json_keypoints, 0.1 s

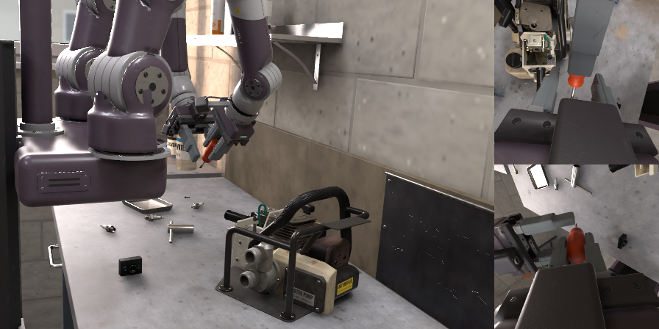R 314 66 1179, -14 68 -72, 10 -71 -69, 25. L 309 94 1163, 12 -70 -70, -99 -17 1, 50. Base. Camera -163 -1055 1394, 44 88 -20, 90 -44 5
{"right": {"points": [330.2, -15.9, 1265.5, 311.4, 81.7, 1194.6, 316.2, 49.4, 1163.3]}, "left": {"points": [295.0, 178.3, 1246.9, 274.6, 88.3, 1162.7, 343.2, 100.0, 1162.3]}, "base": [0.0, 0.0, 0.000]}

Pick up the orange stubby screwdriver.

{"right": {"points": [330.4, -16.1, 1265.8, 313.0, 72.5, 1186.1, 315.1, 58.2, 1172.3]}, "left": {"points": [292.4, 193.2, 1261.7, 272.0, 103.1, 1177.5, 340.7, 114.8, 1177.2]}, "base": [-0.1, -0.1, 0.000]}
